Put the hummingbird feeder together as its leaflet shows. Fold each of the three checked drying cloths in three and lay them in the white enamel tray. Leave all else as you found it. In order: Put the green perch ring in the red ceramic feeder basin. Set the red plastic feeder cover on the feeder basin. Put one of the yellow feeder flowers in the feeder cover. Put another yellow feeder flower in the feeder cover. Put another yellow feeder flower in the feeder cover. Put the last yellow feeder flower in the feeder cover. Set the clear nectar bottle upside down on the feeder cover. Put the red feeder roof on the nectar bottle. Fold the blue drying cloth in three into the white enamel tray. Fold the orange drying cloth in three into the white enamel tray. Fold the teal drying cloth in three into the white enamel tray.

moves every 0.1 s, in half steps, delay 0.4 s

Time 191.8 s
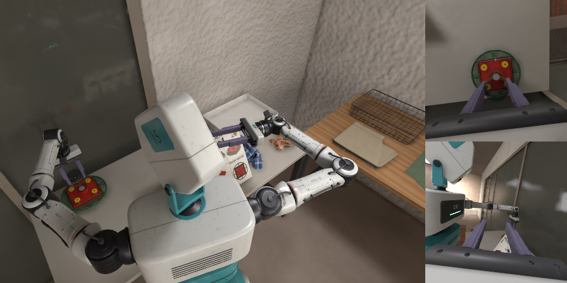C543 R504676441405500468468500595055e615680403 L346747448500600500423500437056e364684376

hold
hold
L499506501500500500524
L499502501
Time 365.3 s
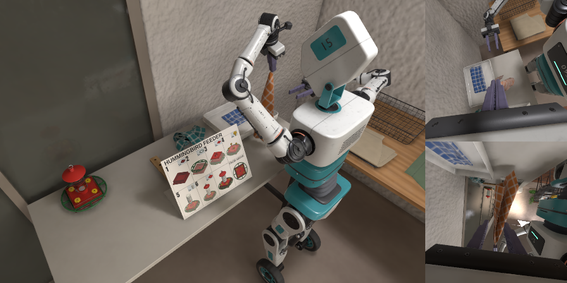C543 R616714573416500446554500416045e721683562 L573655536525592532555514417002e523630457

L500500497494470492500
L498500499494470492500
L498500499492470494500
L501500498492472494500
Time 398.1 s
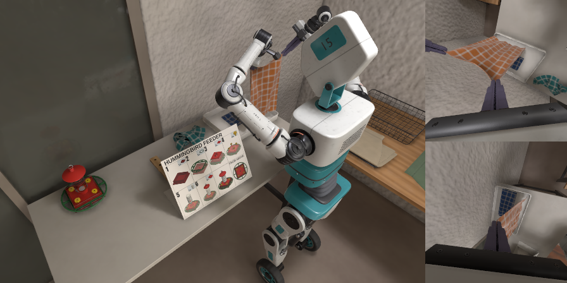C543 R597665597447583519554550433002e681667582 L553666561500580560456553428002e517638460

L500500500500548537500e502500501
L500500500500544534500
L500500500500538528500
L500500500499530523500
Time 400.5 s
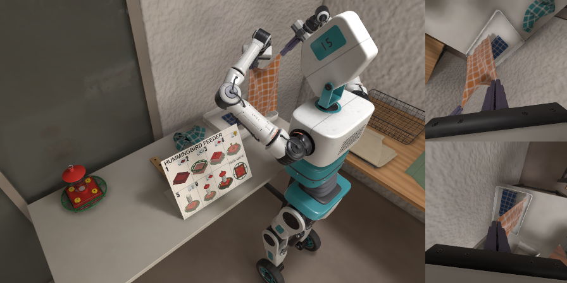C543 R596666599447583519554551433002e681666582 L551665562499580560400497502002e517641462

R475502529505500504500 L472500526502496504500
R475502529505500504500 L472500526503496505500
R477502530505500504500 L474500525503494505500
R477502530506500502500 L472500526503494505500
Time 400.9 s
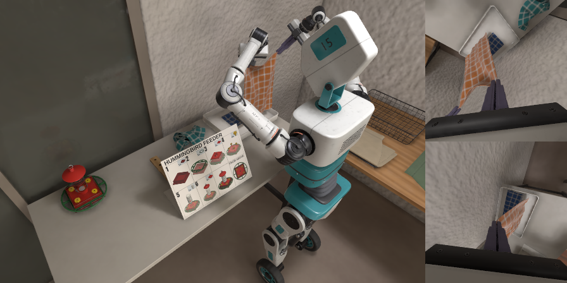C543 R591666604445581521553553434002e679666582 L545666568494579561400494498002e518641465

R475502529505500504500 L472500526
R475504529505500504500 L472500526503496503500
R475504529505500504500 L472500526503494505500
R477502530505502504500 L472500526503494505500
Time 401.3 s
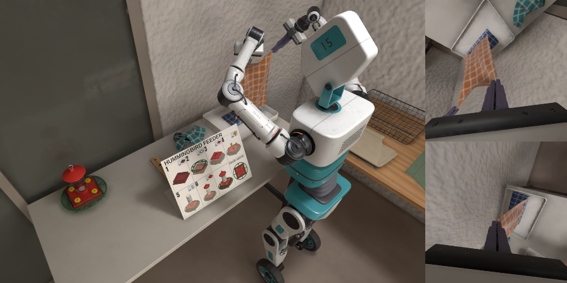C543 R586667611443579523552556436002e676667583 L539666573490578562401491495002e519642468

R477502530505502504500 L472500526503496505500
R475504529505500504500 L472502526503496505500
R475506529505500504500 L475506526505494504500
R478508529 L477508527506494502500
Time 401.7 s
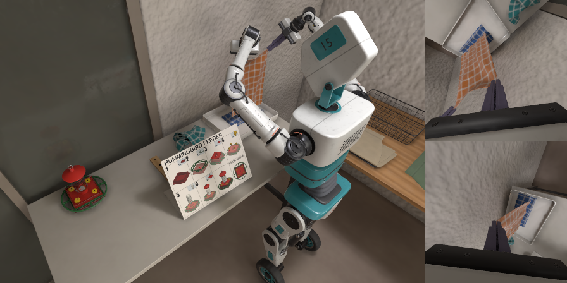C543 R580668617441577525551559438002e672667583 L533666579485576563401488491002e521642471

R478508529506500502500 L475508529506494502500
R475508529 L475508529505494504500
R475508529505500504500 L475508529505492504500
R475508529 L478508529506492502500
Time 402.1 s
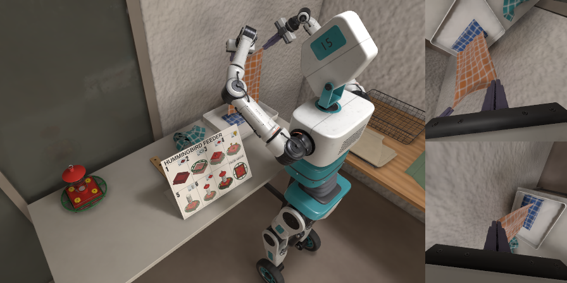C543 R575669624440575528549562439002e668667583 L528666585481574564402485487002e523644474

R478508529505500504500 L478508529506494502500
R477508527505500504500 L475508529505494504500
R478510529505500504500 L475508529503494503500
R478510529 L477510527505494504500
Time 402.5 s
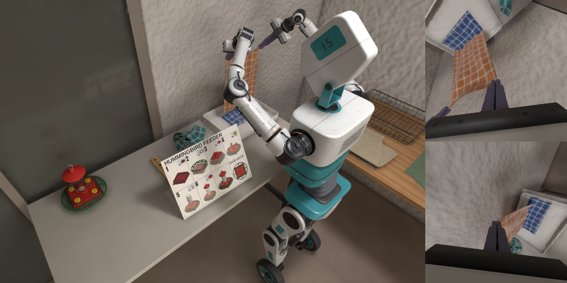C543 R570670630438573530548565441002e664668583 L522668592476572565403484482002e525645478

R478516526503502503500 L479516524506494502500
R481520523503502503500 L482522521504494501500
R484522518503500503500 L484522518504496501500
R489520517 L489520517
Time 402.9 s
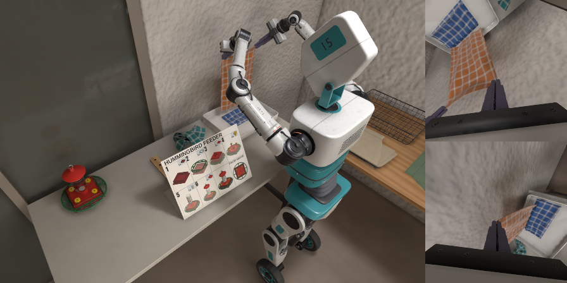C543 R565673636437571531547567443002e660668583 L517670598472569566404483477002e529648482

R491516511 L490514512502498501500
R494508508 L494510508502498501500
R496504505 L497504503
hold
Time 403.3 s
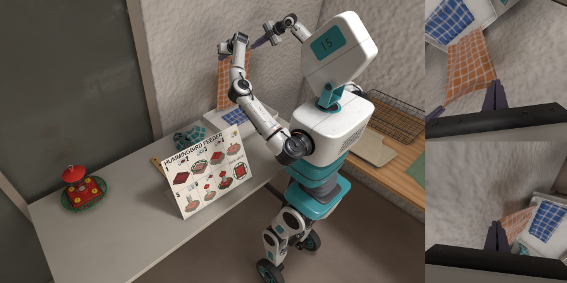C543 R561677642436569533545569444002e657670583 L513674603469567567405483473002e530651485

hold
L500500500
hold
hold
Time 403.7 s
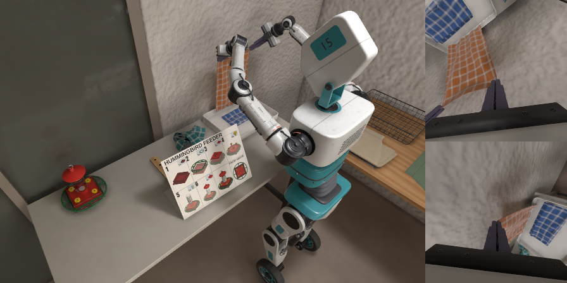C543 R559679644435569533545569444002e655670583 L512677605468566568406483472002e530652486

hold
hold
hold
hold
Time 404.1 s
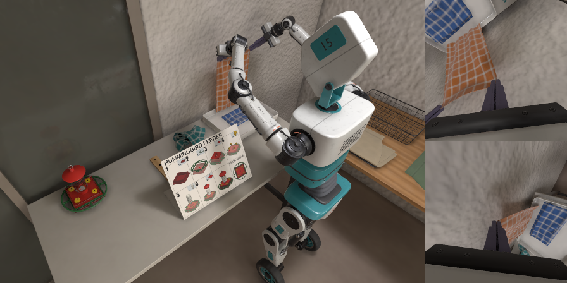C543 R559679644435569533545569444002e655671583 L512677605468566568406483472002e530652486

hold
hold
hold
hold
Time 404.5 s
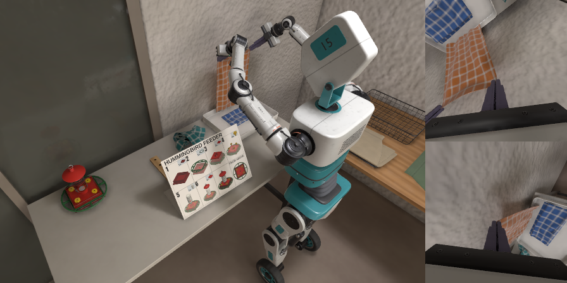C543 R559679644435569533545569444002e655671583 L512677605468566568406483472002e530652486

hold
L500504500
R500502500 L500508500
R503506500 L502512501
R503508500 L503516500
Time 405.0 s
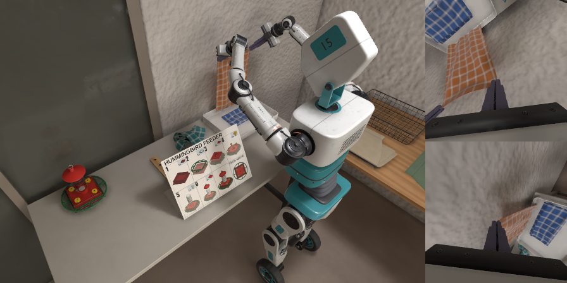C543 R559679644435569533545569444002e655671583 L512677605468566568406483472002e530652486

R503510500 L503522500
R503510500 L503524500
R507510495 L507520495497500500500
R512508489497500497500 L510512488496502499500
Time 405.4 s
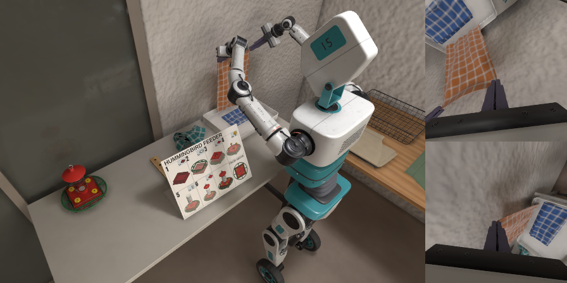C543 R560680644436569533545569444002e656671583 L512679605468566568406483472002e530653486

R516506485495500496500 L514506483494504500500
R515504479495500496500 L517504480493504499500
R515502479495500496500 L517502480491504498500
R517500480495500496500 L517498480491504498500
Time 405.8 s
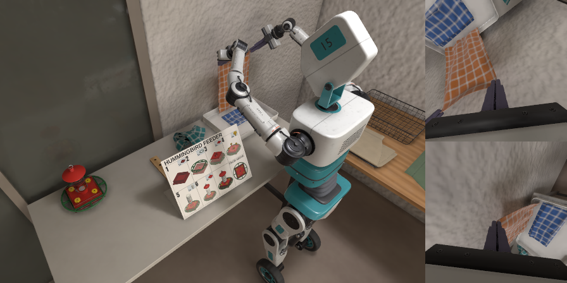C543 R561682643436569533545569444002e658673583 L513683604468567567406482472002e528654486

R517498480495500496500 L517498480493504499500
R517498480495500496500 L515496479493502499500
R517498480 L515498479491502498500
R517500480497498497500 L516498482491504498500
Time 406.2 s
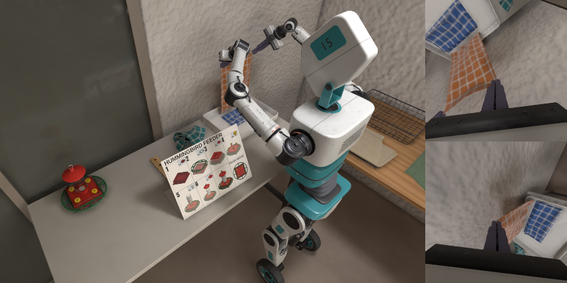C543 R564683639438572531547566441002e660673584 L517684600470570565405482476002e527653484

R516506482494498495500 L516502482491504498500
R513508482492500494500 L516506482491504498500
R513510482491500492500 L516510482493502499500
R516512482491500492500 L513510482493502499500
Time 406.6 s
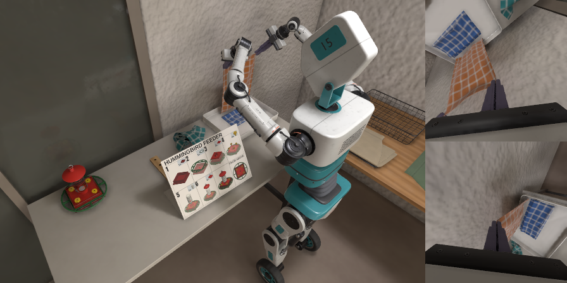C543 R568682634440574529549563440002e664673584 L520683595473574561404482479002e526651482

R516512482491500492500 L513512482491504498500
R514512483491500492500 L514512483491504498500
R513512482491500492500 L514512483491502498500
R513514482491500492500 L514512483491502498500
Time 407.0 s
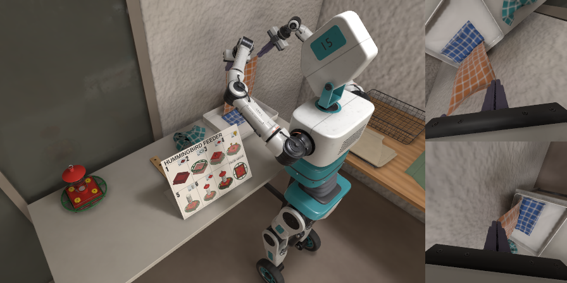C543 R571684630443579524552557436002e665672584 L524685591475578558403482483002e526650481

R513516485491500492500 L513514485493504499500
R512518486490500494500 L512518486493502499500
R510522488491500492500 L510520488494502498500e498498496
R509522489491500492500 L510522488496502499500
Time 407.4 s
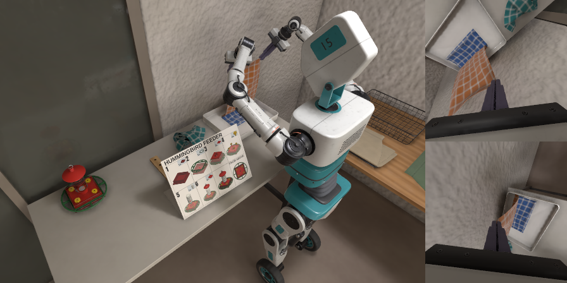C543 R574687626448583519555550433002e665672584 L526687588477582553403482486002e525650481

R509520487491500492500 L509520489496502499500
R510520488491500492500 L508520488494502500500
R511522491491500492500 L509520489494502500500
R509522489491500492500 L509522489496502499500
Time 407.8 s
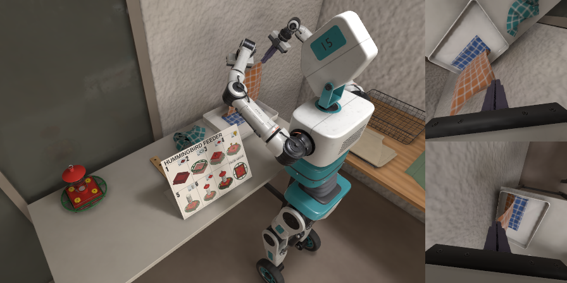C543 R577691624452587513557542429002e665673584 L529691585479584550402483489002e525650480

R508522488492500494500 L510522488494502498500
R510522488492500494500 L510520488494502498500
R512520489491500492500 L510520488494502500500
R509520489491500492500 L509522489494502500500
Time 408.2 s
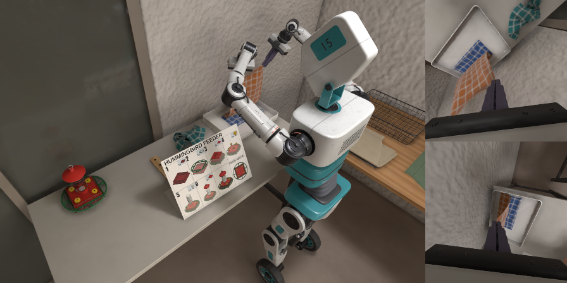C543 R579696621457590507559534427002e664673584 L531696582480586547402482491002e524651480

R508522488491498492500 L508522491493502499500
R506522490491500492500 L508522491
R505520494489500491500 L505520494496502502500
R503518497488500490500 L503518497496504502500
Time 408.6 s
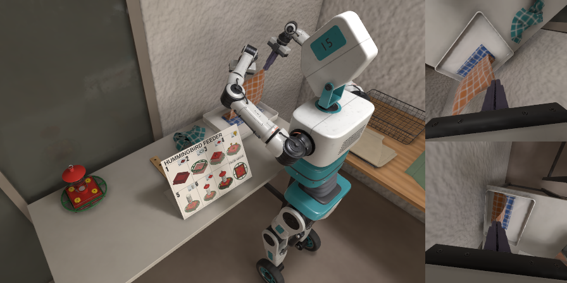C543 R581700619462592501560526425002e663674584 L533700580481588544402483493002e523652479

R500514500489500491500 L500514500496504502500
R500510500492500494500 L500510500
hold
L500502500
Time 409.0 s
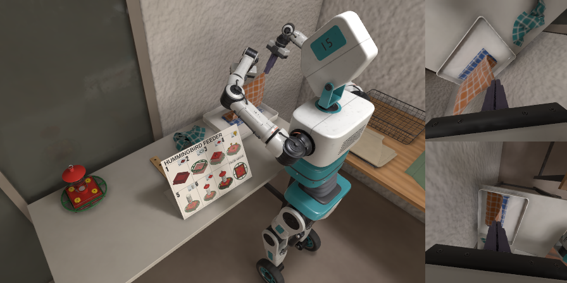C543 R582705617468594494562516423002e661675584 L534705578482589541402482495002e522654480

hold
hold
hold
hold
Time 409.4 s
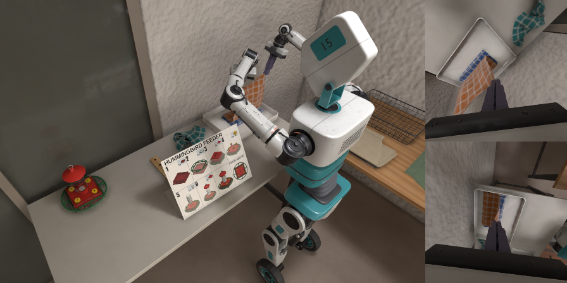C543 R582707617471595489563510423002e656674583 L534707578482590540402482497002e523655480

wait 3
R499504502 L500504500
R499510502502500501500 L499508502
R497516503505500504500 L499514504
R497518503506500505500 L500516506500500503500
R495518506506500505500 L496520507503500503500
R491520511508500506500 L494522510504498501500
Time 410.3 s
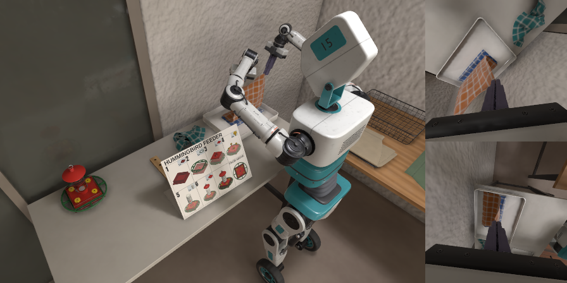C543 R582707617471595490563511423002e657674583 L534707578482590540402482496002e522655480

R490522512508500506500 L488522514504498501500
R488522514509500508500 L488522514503498503500
R489520517508500509500 L488520514504496501500
R488520514508500509500 L488518514504496501500
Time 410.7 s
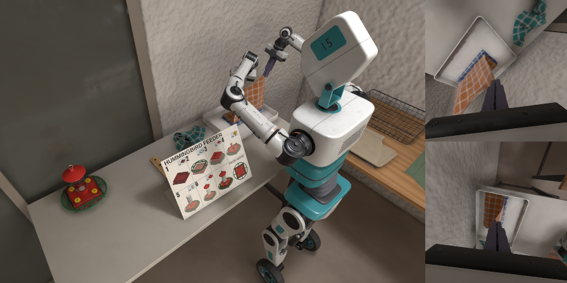C543 R581711618468595494562516423002e660677584 L534711579481589540402480496002e522656481

R488520514509500508500 L487520515504496501500
R487518515510500506500 L487520515504496501500
R486518517508500506500 L486518517504496501500
R486518517506500505500 L486518517504496501500
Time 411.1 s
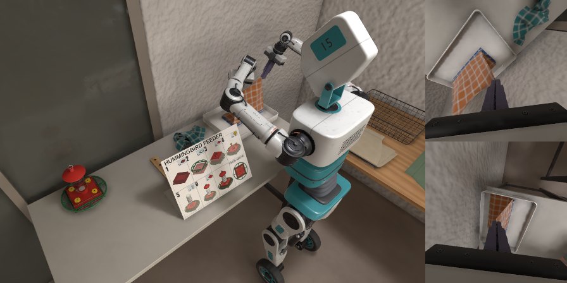C543 R579715621463593500561524424002e663681584 L532715582479588542402480493002e522659482

R487518518506500505500 L487518515506498502500
R486518517506500505500 L487516518506498502500
R486518517506500505500 L486516517504496501500
R486518517505500504500 L486518517504496501500
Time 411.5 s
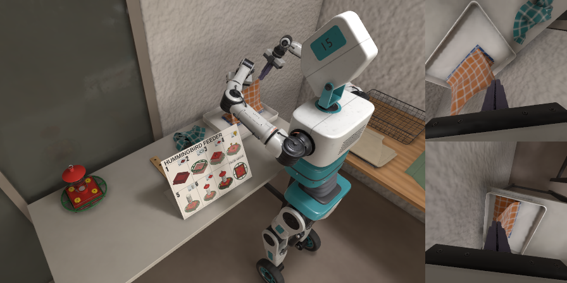C543 R576719624458591506560532426002e665684584 L529719586477587544403480490002e522662484

R489518517505500504500 L486518517504496501500
R486516517506500505500 L486516517504496501500
R486516517506500505500 L486516517506496502500
R487518518506500505500 L487518515
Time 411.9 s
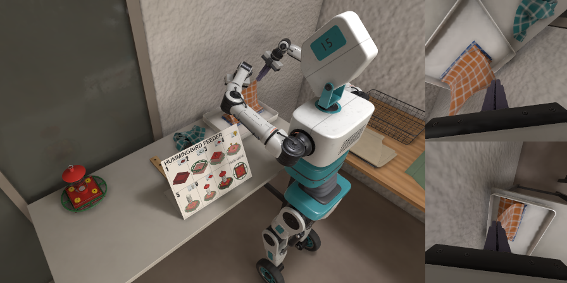C543 R573723628455589509558537428002e665687584 L526723589476585547403479487002e523665485

R487518518506502505500 L487518515504498501500
R486516517506502505500 L486516517506496502500
R487516515505500504500 L486518517506496502500
R487518515505500504500 L486518517504496501500
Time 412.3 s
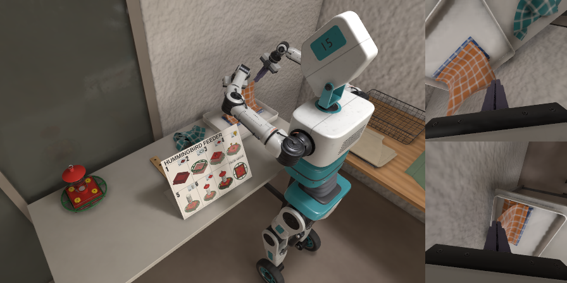C543 R570727631452587512557542429002e664689584 L523727593473583549404479483002e524668487

R486518517506500505500 L487516518504496501500
R486516517507500504500 L487516518503496503500
R487516518506500505500 L486518517504496501500
R486516517506500505500 L487516515506496502500
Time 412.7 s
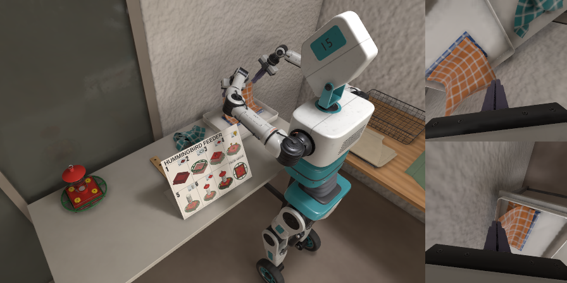C543 R567731635449585516556546431002e662691584 L520731597471581551404479480002e525671488

R487516515505500504500 L487516512
R490512512503500503500 L490512512504498501500
R492510509503500503500 L492508509
R495506506 L496506507502498501500
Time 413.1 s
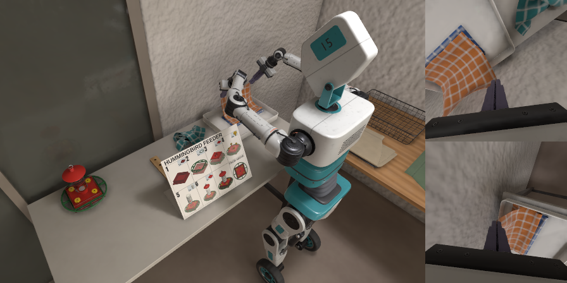C543 R564735639447582519554551433002e661693583 L517735601469579553405479477002e528674491

R497502503502500501500 L499504504
L499502502
R500500500
hold
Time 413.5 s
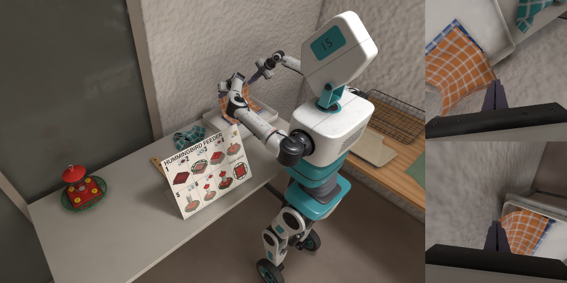C543 R562738642445581521553554434002e659694583 L515738603468578554406479474002e529676492

hold
R501504498 L501502498
R504506495 L504506495497502500500
R506510492 L505510491496502502500
R509514492 L508514491496502502500
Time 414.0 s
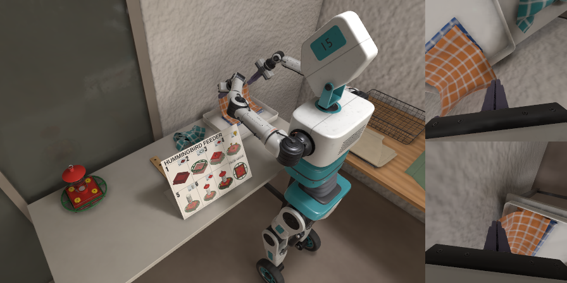C543 R562738642444580522553555435002e659695583 L514738604467577554406478474002e530677493

R509516489 L509516489494504500500
R510520488 L510520485493504502500
R510520488 L510520485493504502500
R510520488 L512520486493504502500
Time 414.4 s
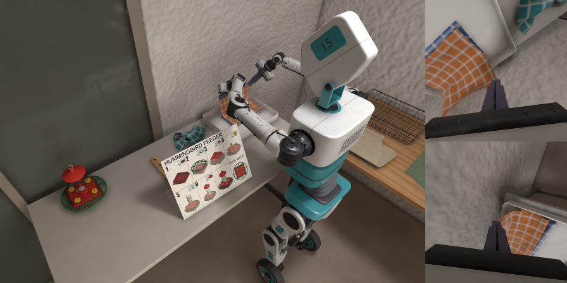C543 R563740641444580522553555435002e660696583 L515740602467578553406477475002e530677492

R512522486 L512520486492504501500
R512520486 L512520486492504504500
R510518485 L513520485493504502500
R512518486 L514518483493504502500
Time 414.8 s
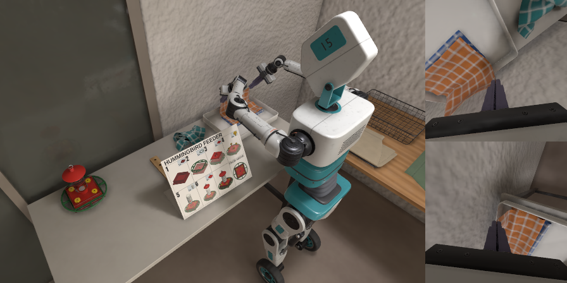C543 R565744638444580522553555435002e664698582 L517744600468580550405475479002e529678492

R513518485 L514518483493506502500
R511518483 L513518485493506502500
R512518486 L513518485492504501500
R512518486 L511516483492504501500
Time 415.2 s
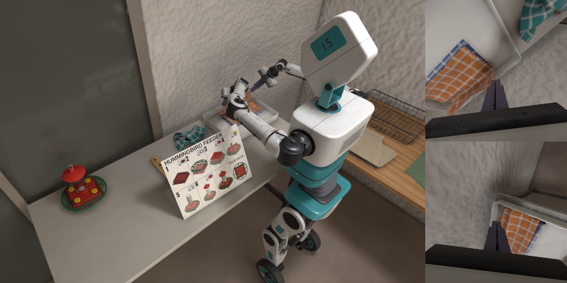C543 R567748635444580522553555435002e669700582 L520748596468582547405473484002e529679492

R513518485 L514518483493506502500
R513516485 L514518483493506502500
R511516483 L514518483493506502500
R512516486 L514518483493506502500
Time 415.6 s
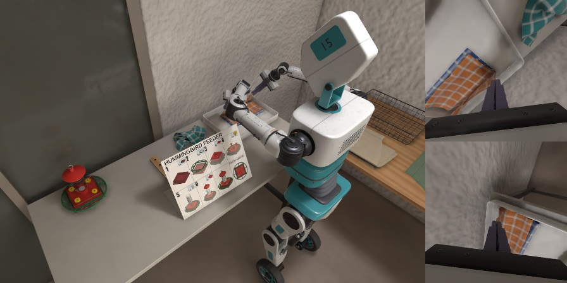C543 R570752632444580522553555435002e673702581 L523752593469585544405471489002e528679492

R512516486 L513516482494504500500
R513518485 L513516482494506500500
R513516485 L513516482493506502500
R513514485 L514516483493506502500
